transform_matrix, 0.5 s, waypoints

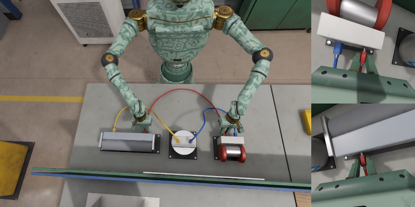R 674 -192 61, 40 12 -91, -1 -99 -14, 18. L 670 276 61, 42 -13 -90, 0 -99 14, 18. Base. Camera 910 -29 1104, -37 -10 -92, -5 100 -8
right matrix: 0.914 -0.008 0.405 0.674 -0.063 -0.990 0.124 -0.192 0.400 -0.139 -0.906 0.061; gripper: 0.018
left matrix: 0.910 -0.004 0.415 0.670 0.054 -0.991 -0.126 0.276 0.412 0.137 -0.901 0.061; gripper: 0.018
base: 0.000 0.000 0.000

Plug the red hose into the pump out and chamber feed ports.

right matrix: 0.914 -0.007 0.405 0.675 -0.063 -0.990 0.125 -0.192 0.401 -0.140 -0.906 0.060; gripper: 0.000
left matrix: 0.910 -0.004 0.414 0.674 0.053 -0.991 -0.126 0.276 0.411 0.137 -0.901 0.061; gripper: 0.000
